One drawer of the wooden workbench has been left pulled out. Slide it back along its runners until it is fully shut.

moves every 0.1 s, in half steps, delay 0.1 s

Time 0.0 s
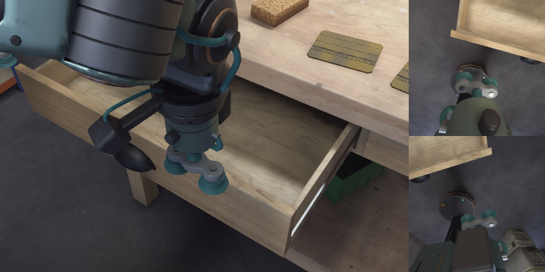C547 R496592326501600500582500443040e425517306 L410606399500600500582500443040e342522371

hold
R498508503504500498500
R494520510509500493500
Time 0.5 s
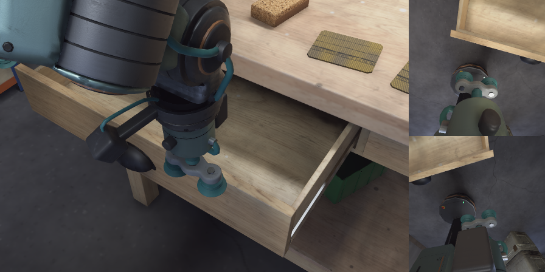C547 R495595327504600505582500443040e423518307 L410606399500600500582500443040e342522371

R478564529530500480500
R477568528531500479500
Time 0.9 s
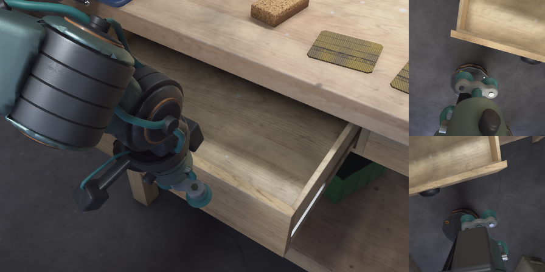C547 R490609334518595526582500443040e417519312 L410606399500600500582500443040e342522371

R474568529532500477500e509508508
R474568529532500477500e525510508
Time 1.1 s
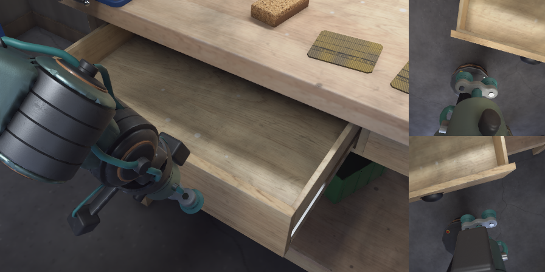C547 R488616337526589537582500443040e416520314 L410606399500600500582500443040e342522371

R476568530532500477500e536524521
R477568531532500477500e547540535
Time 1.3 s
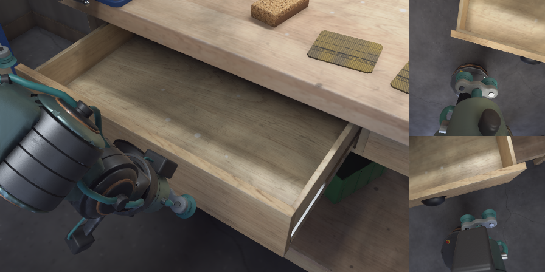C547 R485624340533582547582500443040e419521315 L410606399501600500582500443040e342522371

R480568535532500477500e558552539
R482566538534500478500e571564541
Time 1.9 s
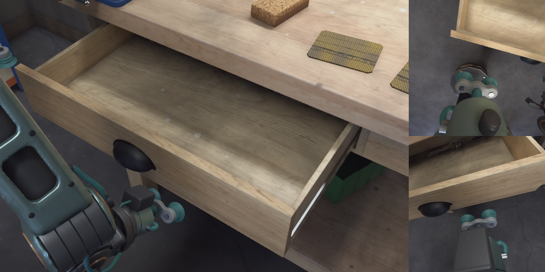C547 R480645352549552570582500443040e438541327 L410606399501600500582500443040e342522371

R503518523512500491500
R503506511507500495500
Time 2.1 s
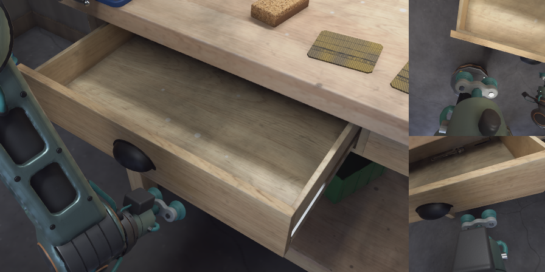C547 R480648355551545573582500443040e443548329 L410606399500600500582500443040e342522371

hold
hold
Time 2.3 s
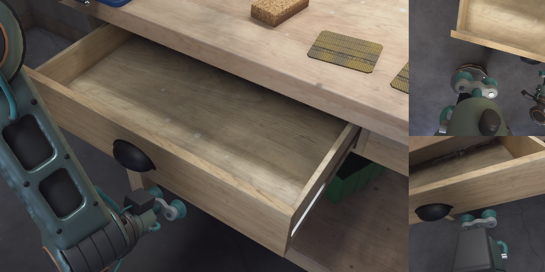C547 R481648356552543574582500443040e445550330 L410606399501600500582500443040e342522371

R501500503
R510500515505500496500
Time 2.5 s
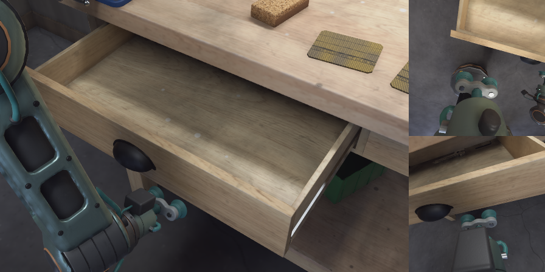C547 R481648356552543574582500443040e446551330 L410606399500600500582500443040e342522371

R521498531511500493500
R530500543515500490500
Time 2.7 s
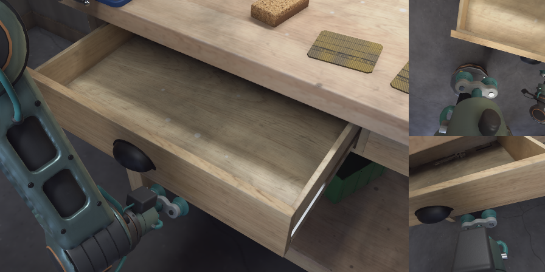C547 R482648358552540575582500443040e446551330 L410606399501600500582500443040e342522371

R534500548515500490500
R533500547515500490500
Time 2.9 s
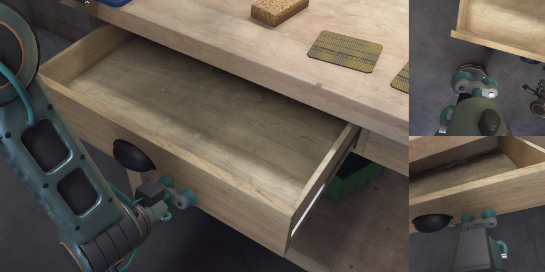C547 R485648363554534577582500443040e447554331 L410606399500600500582500443040e342522371

R533498547513500489500
R542496562513500489500
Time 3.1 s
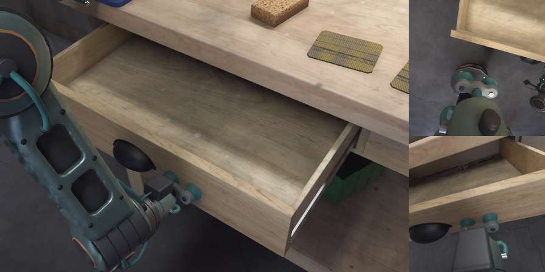C547 R488649366555529579582500443040e449556330 L410606399501600500582500443040e342522371

R556494579515500490500
R564496593515500490500
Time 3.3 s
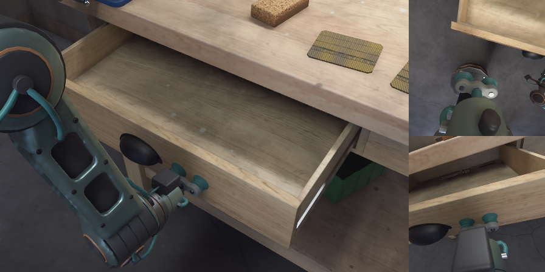C547 R492648372556522580582500443040e452558329 L410605399501600500582500443040e342522371

R568498598513500489500
R567500599512500491500
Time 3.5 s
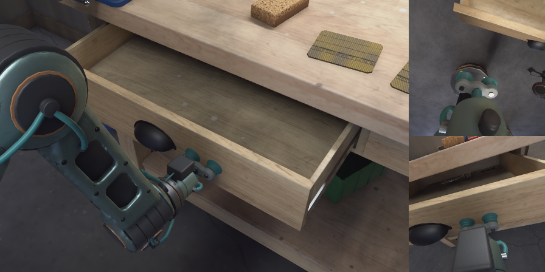C547 R498648381556515581582500443040e457562327 L409605399501600500582500443040e342522371

R566502597512500491500
R566504597512500491500
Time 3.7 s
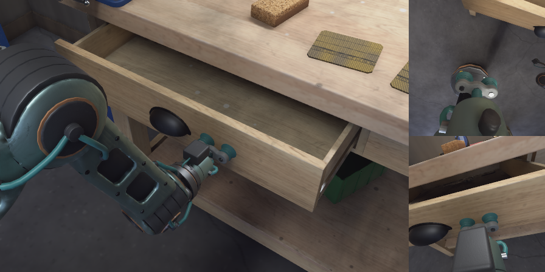C547 R505647390557509582582500443040e461566326 L409605399501600500582500443040e342522372

R565506594512500491500
R563508590507500495500
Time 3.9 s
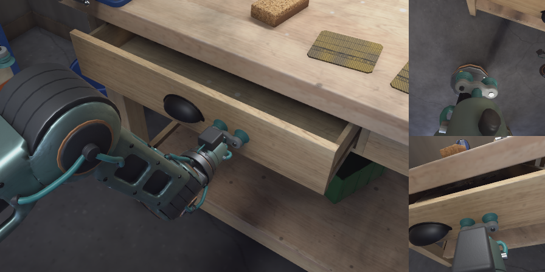C547 R511647399557503582582500443040e463572326 L409605399501600500582500443040e342522372

R559508586
R552508577
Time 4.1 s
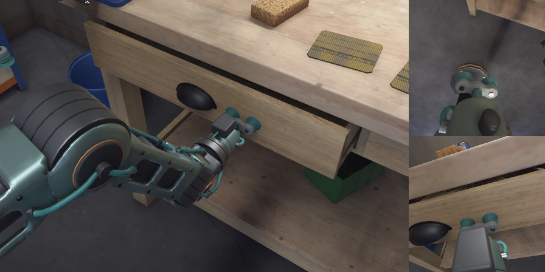C547 R517647408557500582582500443040e465580327 L409605399501600500582500443040e342522371

R544508567
R538508557
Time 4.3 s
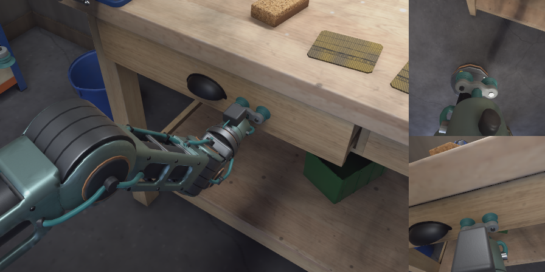C547 R522647415557500582582500443040e465586328 L409605399501600500582500443040e342522371

R533508550500500500500
R527508541
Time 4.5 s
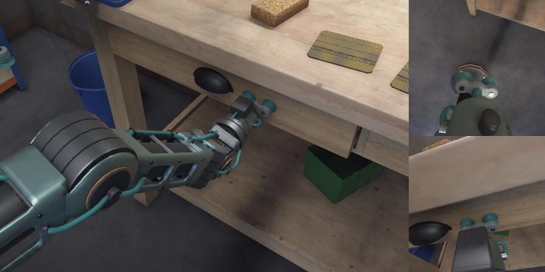C547 R525647420557500582582500443040e465591329 L409605399501600500582500443040e342522371

R520508533
R513508521
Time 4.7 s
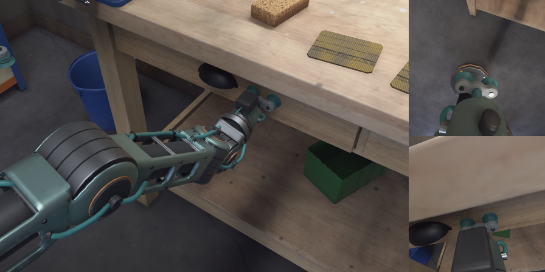C547 R527647423557500582582500443040e464596329 L409605399501600500582500443040e342522371

hold
hold
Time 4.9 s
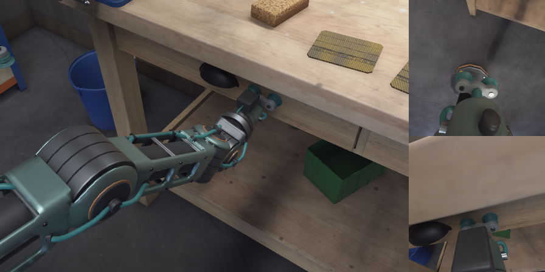C547 R528647423557500582582500443040e464598329 L409605399501600500582500443040e342522371

R494506494
R478506473
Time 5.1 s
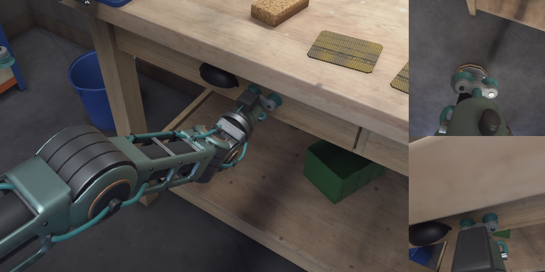C547 R528647423557500582582500443040e464597329 L409605399501600500582500443040e342522371

R458504445e514434485
R443498423
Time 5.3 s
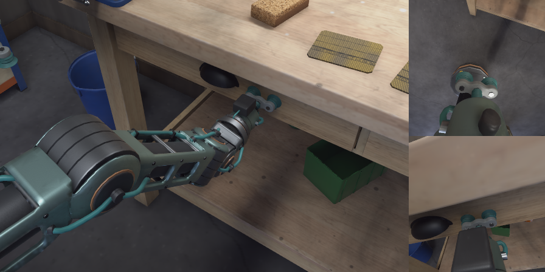C547 R525648419557500582582500443040e464593329 L410606400500600500582500443040e342522372

R438496412
R439500415 L500500500
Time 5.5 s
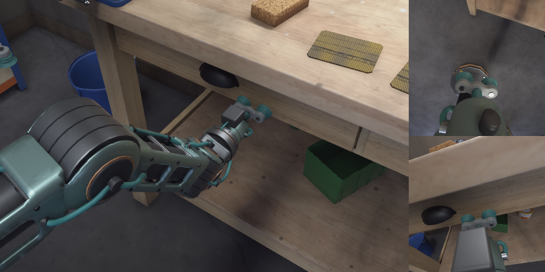C547 R519648410557500582582500443040e466585327 L410606399500600500582500443040e342522372

R449502428
R462500445 L499500502
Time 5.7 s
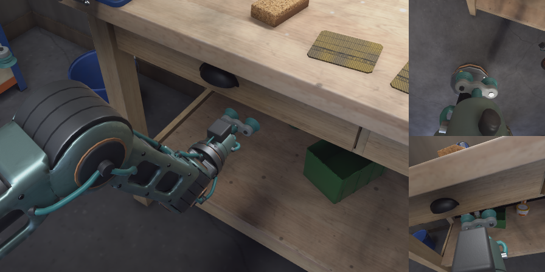C547 R512648402557500582582500443040e465578326 L410606399500600500582500443040e342522371

R479500469
R491500488
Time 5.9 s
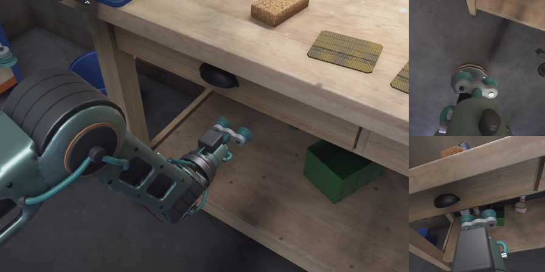C547 R509648397557500582582500443040e464575327 L410606399500600500582500443040e342522372

hold
hold
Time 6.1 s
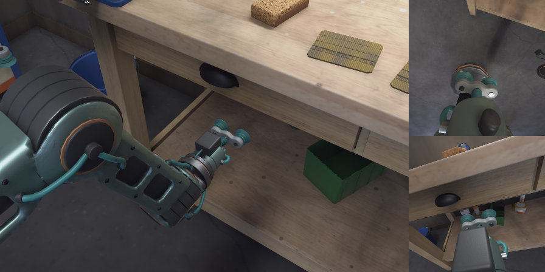C547 R509648396557500582582500443040e463574327 L410606399500600500582500443040e342522371

hold
hold
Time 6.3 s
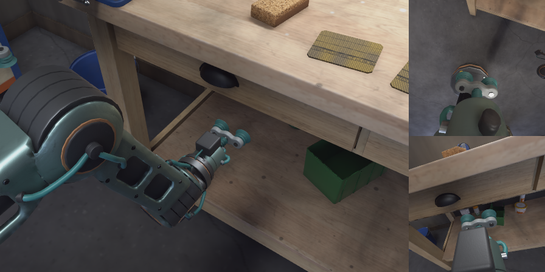C547 R509648396557500582582500443040e463574327 L410606399500600500582500443040e342522371

L500500500
hold
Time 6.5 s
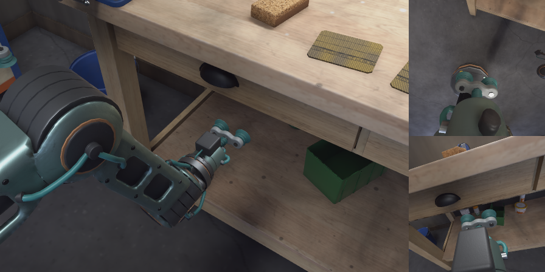C547 R509648396557500582582500443040e463574327 L410606399500600500582500443040e342522371

hold
hold
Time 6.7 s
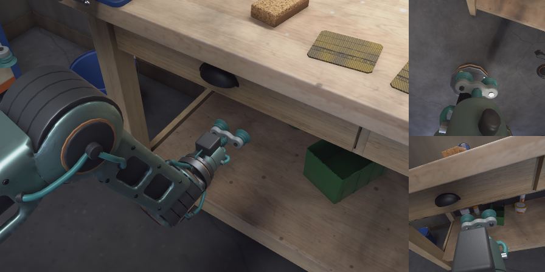C547 R509648396557500582582500443040e463574327 L410606399500600500582500443040e342522371

hold
hold
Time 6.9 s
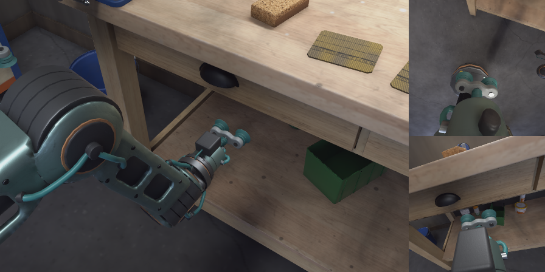C547 R509648396557500582582500443040e463574327 L410606399500600500582500443040e342522371

done
